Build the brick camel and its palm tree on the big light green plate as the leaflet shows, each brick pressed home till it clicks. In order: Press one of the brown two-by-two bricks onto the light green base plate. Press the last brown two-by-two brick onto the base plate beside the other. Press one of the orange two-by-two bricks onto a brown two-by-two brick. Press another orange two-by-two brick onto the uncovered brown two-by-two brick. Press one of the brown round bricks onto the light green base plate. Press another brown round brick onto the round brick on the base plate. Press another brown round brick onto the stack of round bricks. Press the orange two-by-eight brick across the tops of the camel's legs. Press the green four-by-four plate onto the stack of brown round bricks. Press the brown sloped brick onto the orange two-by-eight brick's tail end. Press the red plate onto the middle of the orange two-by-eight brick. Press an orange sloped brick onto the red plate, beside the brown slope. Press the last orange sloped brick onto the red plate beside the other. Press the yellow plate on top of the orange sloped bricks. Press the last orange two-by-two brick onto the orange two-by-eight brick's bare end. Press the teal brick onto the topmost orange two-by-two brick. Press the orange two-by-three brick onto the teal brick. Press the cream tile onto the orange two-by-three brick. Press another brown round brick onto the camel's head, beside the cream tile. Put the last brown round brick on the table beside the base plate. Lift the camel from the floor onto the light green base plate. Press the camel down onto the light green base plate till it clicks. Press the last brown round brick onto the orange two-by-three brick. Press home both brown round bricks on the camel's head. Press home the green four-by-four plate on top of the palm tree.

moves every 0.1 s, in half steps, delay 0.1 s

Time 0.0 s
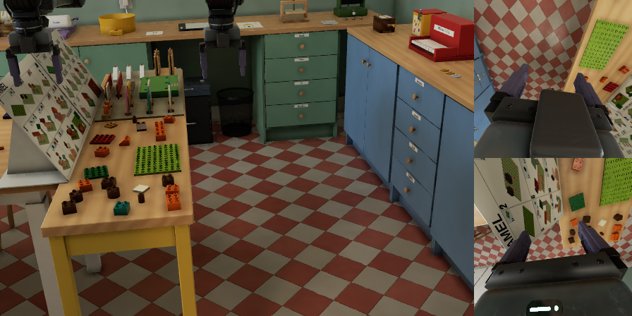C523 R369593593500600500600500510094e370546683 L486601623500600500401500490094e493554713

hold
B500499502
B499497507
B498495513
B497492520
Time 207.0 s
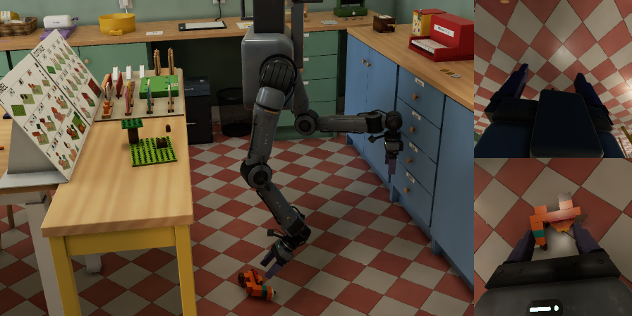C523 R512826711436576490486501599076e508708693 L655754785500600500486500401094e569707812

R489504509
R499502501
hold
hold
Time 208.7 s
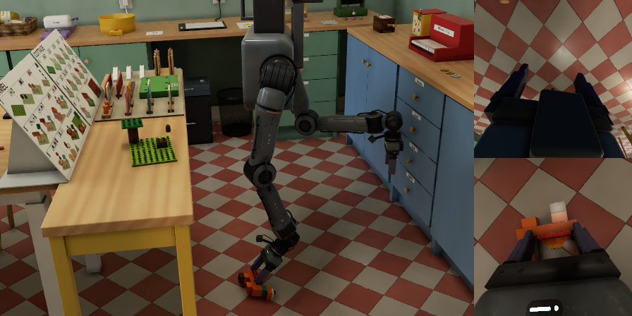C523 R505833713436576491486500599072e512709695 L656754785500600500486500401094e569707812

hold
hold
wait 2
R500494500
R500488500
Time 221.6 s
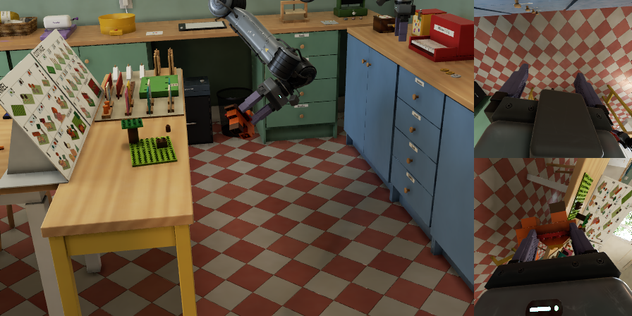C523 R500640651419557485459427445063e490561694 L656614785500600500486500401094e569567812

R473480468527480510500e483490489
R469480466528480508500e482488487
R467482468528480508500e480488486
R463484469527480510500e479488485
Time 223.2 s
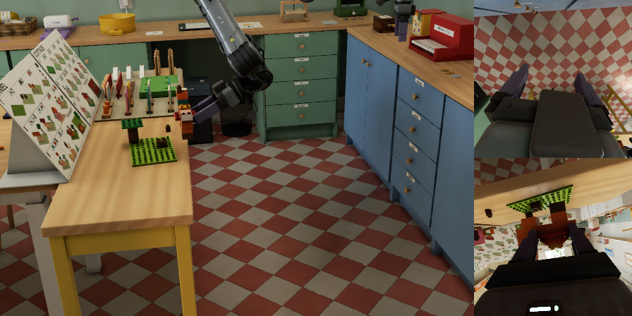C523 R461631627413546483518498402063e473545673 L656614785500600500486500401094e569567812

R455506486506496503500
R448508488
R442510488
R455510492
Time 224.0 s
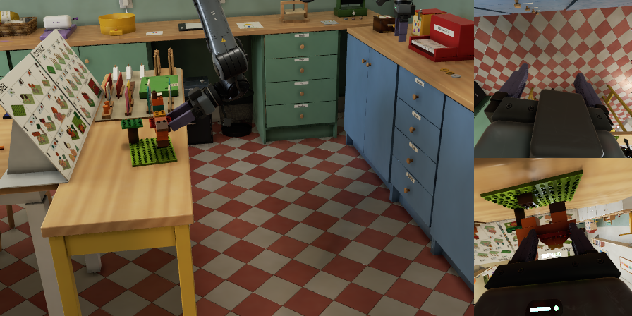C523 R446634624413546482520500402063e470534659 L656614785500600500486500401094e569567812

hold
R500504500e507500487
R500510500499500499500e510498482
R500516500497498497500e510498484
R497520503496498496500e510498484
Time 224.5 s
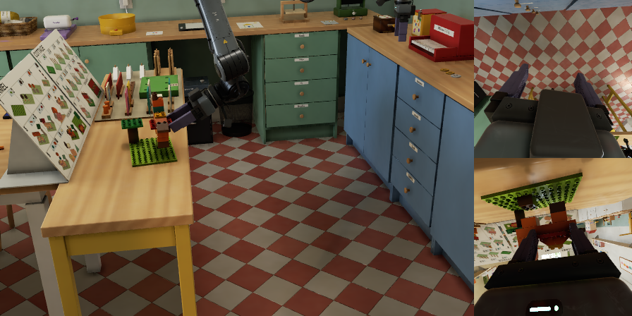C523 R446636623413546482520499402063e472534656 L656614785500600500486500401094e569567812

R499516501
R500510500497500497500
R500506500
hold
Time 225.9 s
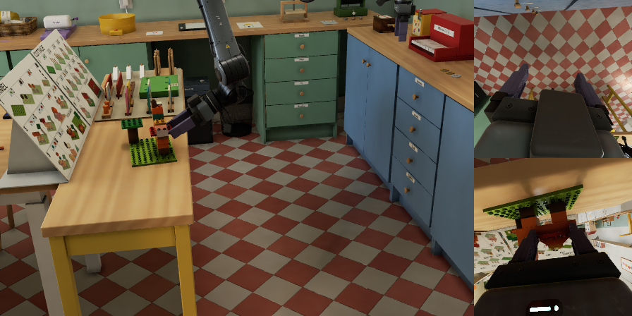C523 R445640624415548480521497402063e474535654 L656614785500600500486500401094e569567812

hold
R500502500499498501500
R501504501
hold
R500504500
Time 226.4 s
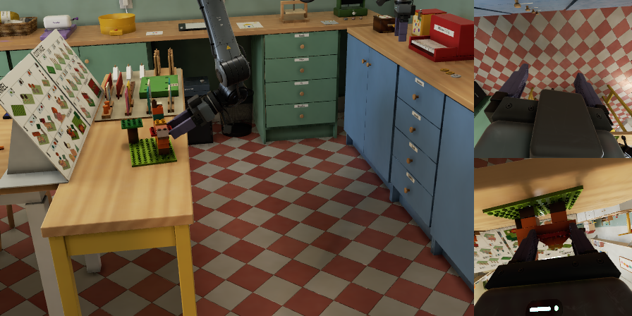C523 R445640624414547479522497402063e475535654 L656614785500600500486500401094e569567812

R500506500
R501506501497500497500
hold
hold
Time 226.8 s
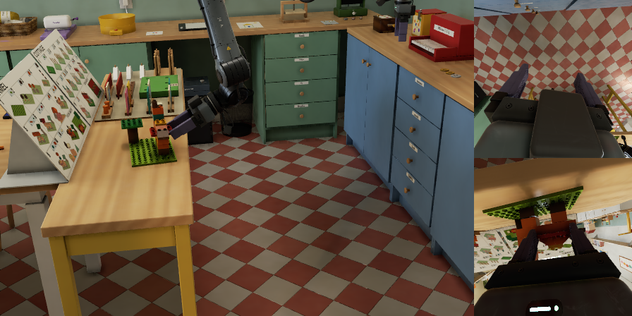C523 R445641624414546479522497402063e475536654 L656614785500600500486500401094e569567812

hold
R500504500499500496500
R500506500497500494500
R500506500496500493500
R500504500
R499504499494498494500
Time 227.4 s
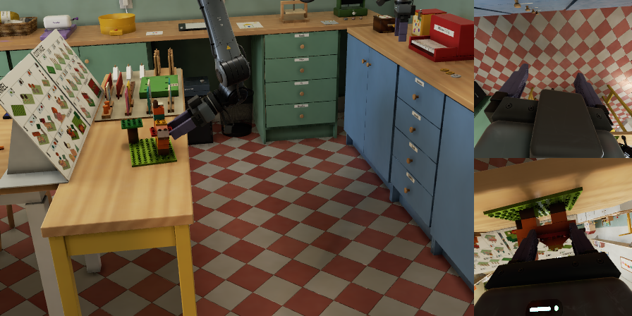C523 R445641624415548479521496402063e474535654 L656614785500600500486500401094e569567812

R499504499494498494500
hold
R500504500
hold
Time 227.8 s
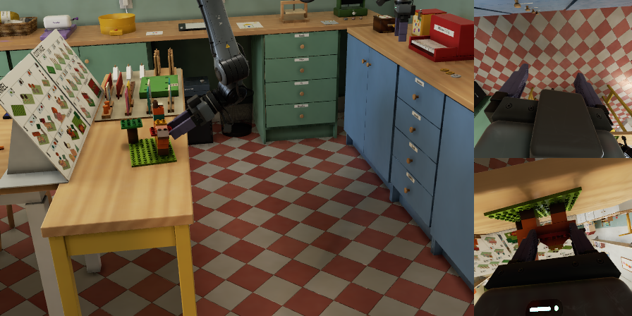C523 R445641624416549478522494403063e474534654 L656614785500600500486500401094e569567812

hold
R500502500499500499500
R500500500500500500500
hold
R500500500500500500513
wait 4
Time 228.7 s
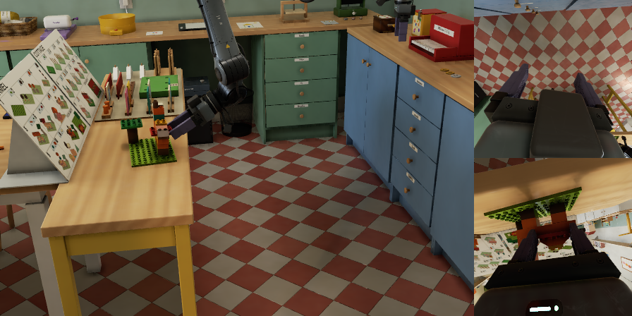C523 R445641624415549478522494403071e474534654 L656614785500600500486500401094e569567812

hold
hold
R504496501
R510494501
R514492503
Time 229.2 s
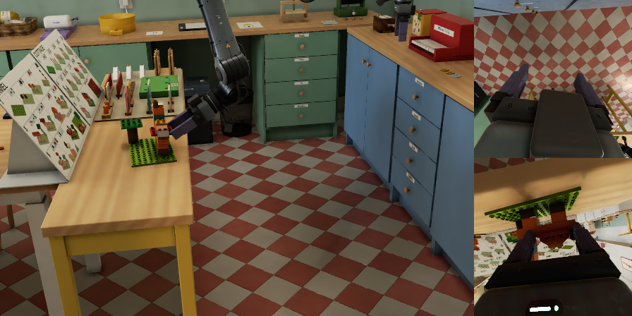C523 R446640624416549478522494403076e474534654 L656614785500600500486500401094e569567812

R517488506
R520484506
R523480506
R524476507
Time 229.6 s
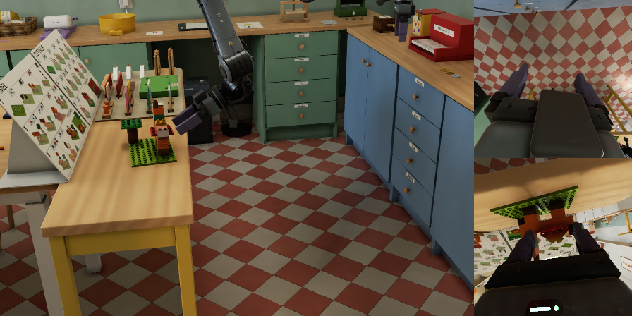C523 R450637625416549478522494403076e473534655 L656614785500600500486500401094e569567812

R521476507
R516482504
R510490501
R504496501499500501500
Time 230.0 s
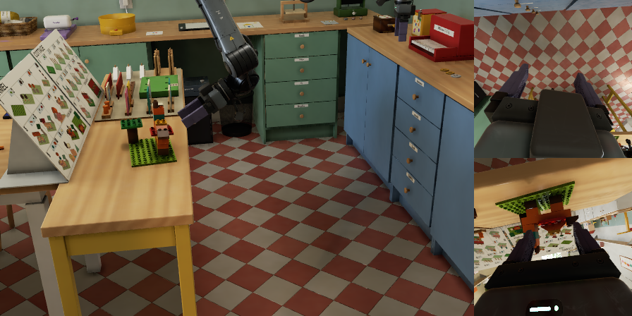C523 R455633626416549478522494403076e471536661 L656614785500600500486500401094e569567812

hold
hold
hold
Re508498486
Re517496469
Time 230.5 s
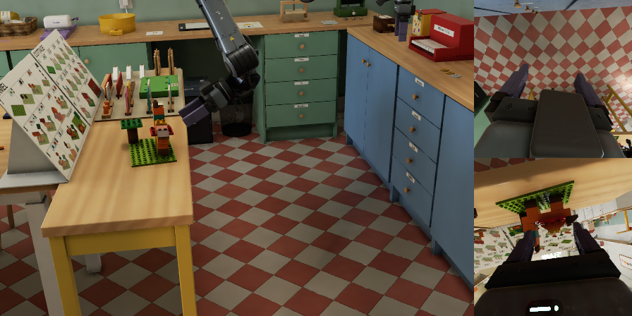C523 R455632626415548478522494403076e471536660 L656614785500600500486500401094e569567812

R503500497e524494459
Re528492455
Re529488453
Re531486452
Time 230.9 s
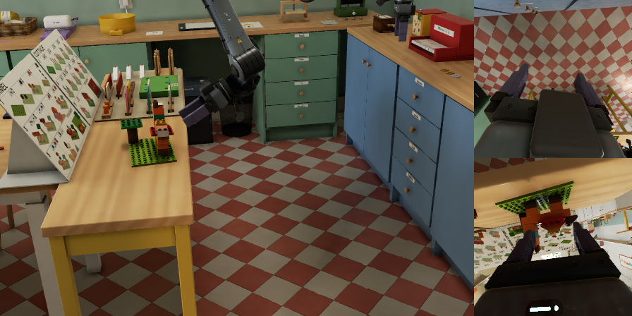C523 R455633626415548477522494403076e476535653 L656614785500600500486500401094e569567812

Re534484452
R500500500e534484455
Re537486457
Re539486460
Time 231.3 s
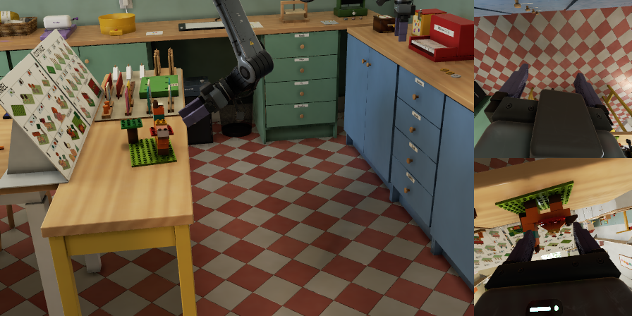C523 R455633626415548477522493403076e485531640 L656614785500600500486500401094e569567812

Re539488463
Re541490467
Re541490470
Re541490473
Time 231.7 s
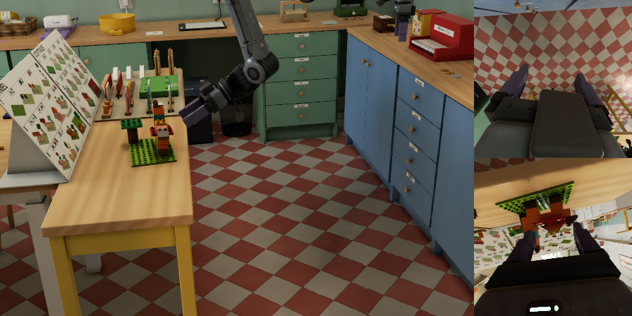C523 R455633626415548477522494403076e492529634 L656614785500600500486500401094e569567812

Re541494476
Re538494479
Re532496484
hold
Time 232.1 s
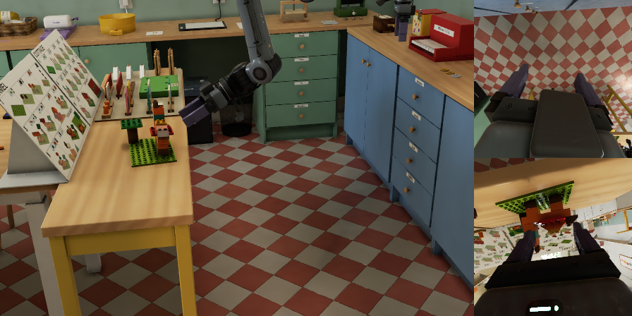C523 R455633626415548477522494403076e501528629 L656614785500600500486500401094e569567812

hold
R499500501
hold
hold
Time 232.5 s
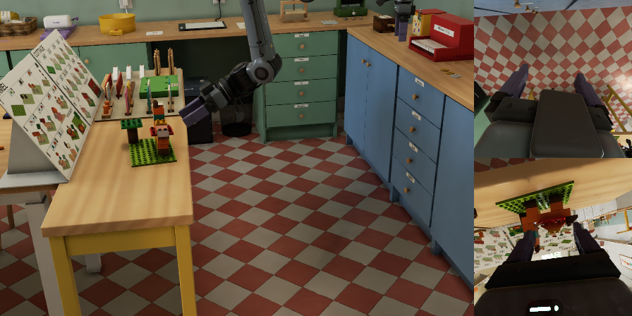C523 R455632626415548478522494403076e503527628 L656614785500600500486500401094e569567812

R501498499497500497500
R501494501496502493469
R501488501491506489500
R500482503487510485500
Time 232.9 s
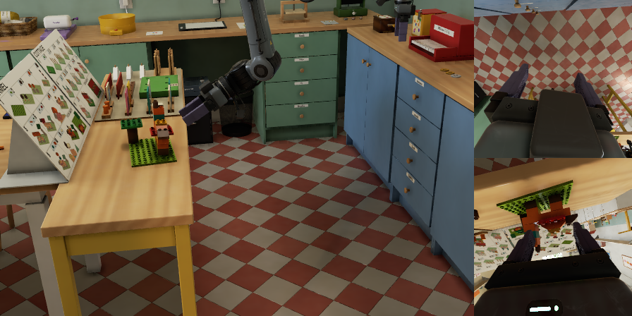C523 R455632626417551478520490403076e503525627 L656614785500600500486500401094e569567812

R500480506484514479500
R499476507480516475500
R497476508480518475500
R496476510481518473500
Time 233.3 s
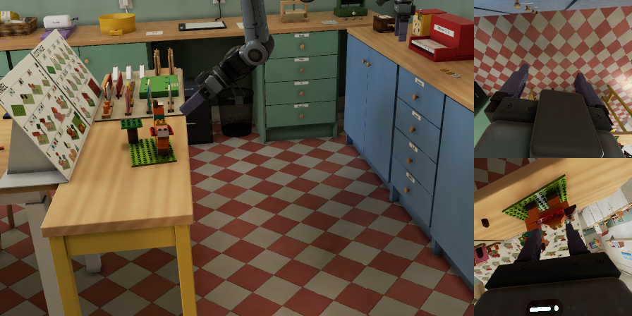C523 R455626628425563478505472404045e504511620 L656614785500600500486500401094e569567812

R493478510481518473500
R489478511483520475500
R489478514486522475500
R490480513486522475500
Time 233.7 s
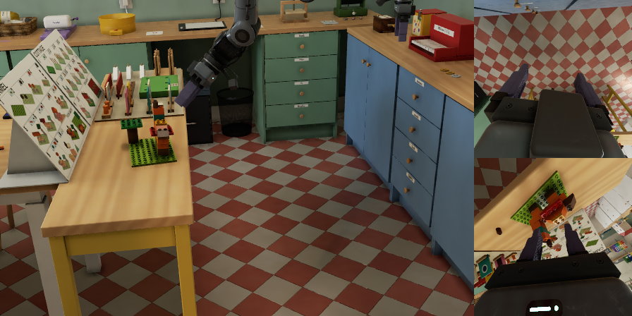C523 R453621631436574480483461410045e509499616 L656614785500600500486500401094e569567812

R487482510486522475500
R486482511486522475500
R485484513487524473500
R483486511487524473500
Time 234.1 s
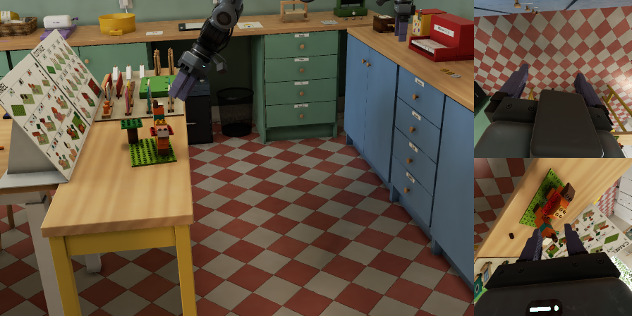C523 R450617633446582481463457418045e513494614 L656614785500600500486500401094e569567812

R483488511489524475500
R483490511490524473500
R483492511491526475500
R482492510491526475500e479506507
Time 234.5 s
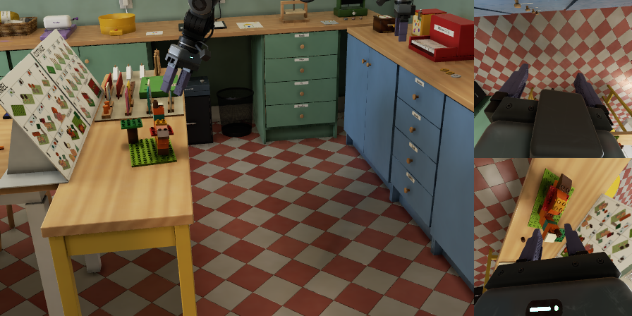C523 R446615635460590483440460431045e512492614 L656614785500600500486500401094e569567812

R483494509491526475500e476512507
R486498509494528475500e476518507 Le500502500
R486500509496528476500e475522511
R487502507496526476500e470524513
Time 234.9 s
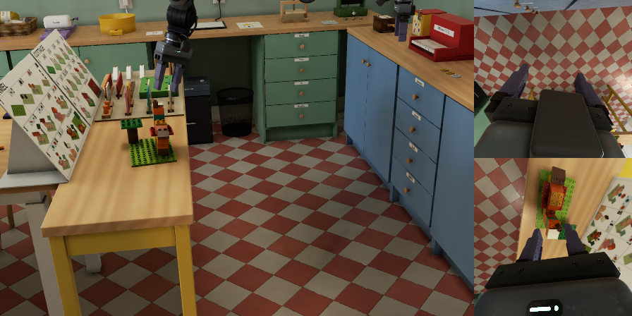C523 R443614637474595485420470448045e507495615 L656614785500600500486500401094e569568812

R483500509497528477500
R483502506498528476500
R487504504500526477500
R490504504500524480500
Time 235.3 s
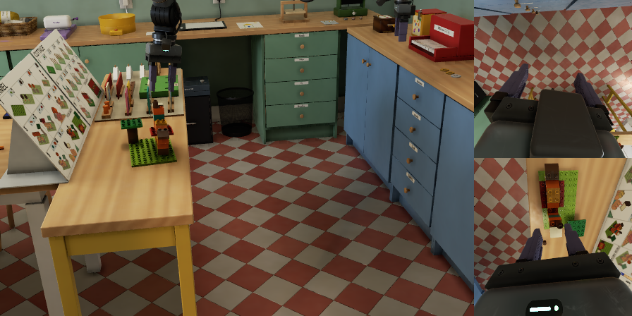C523 R439614639490599488406487470045e498501619 L656614785500600500486500401094e569567812

R492504503500518486500
R492506503500510492500e484516510
R493512501500504494500e489516509
R493514501e489514509
